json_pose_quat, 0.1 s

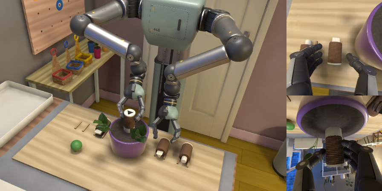R 599 0 182, 79 17 -59, -22 98 0, 45, tips 0 -31 145, 23 27 146, 0 31 147, -23 29 147. L 553 156 81, 58 11 -81, 0 -99 -13, 65, tips 0 42 145, 23 -40 147, 0 -40 147, -23 -40 147. Base. Camera 1365 311 901, -77 -26 -59, -36 93 6
{"right": {"position": [0.599, 0.000, 0.182], "rotation": [0.451, -0.097, 0.886, 0.049], "gripper": 0.045, "thumb": [0.000, -0.031, 0.145], "index": [0.023, 0.027, 0.146], "middle": [0.000, 0.031, 0.147], "ring": [-0.023, 0.029, 0.147]}, "left": {"position": [0.553, 0.156, 0.081], "rotation": [0.064, -0.950, 0.018, -0.304], "gripper": 0.065, "thumb": [0.000, 0.042, 0.145], "index": [0.023, -0.040, 0.147], "middle": [0.000, -0.040, 0.147], "ring": [-0.023, -0.040, 0.147]}, "base": [0.000, 0.000, 0.000]}

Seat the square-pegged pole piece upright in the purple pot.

{"right": {"position": [0.599, -0.001, 0.182], "rotation": [0.451, -0.097, 0.886, 0.048], "gripper": 0.046, "thumb": [0.000, -0.032, 0.145], "middle": [0.000, 0.032, 0.147]}, "left": {"position": [0.560, 0.156, 0.052], "rotation": [0.063, -0.950, 0.018, -0.305], "gripper": 0.051, "thumb": [0.000, 0.033, 0.145], "index": [0.023, -0.031, 0.147], "middle": [0.000, -0.031, 0.147], "ring": [-0.023, -0.031, 0.147]}}
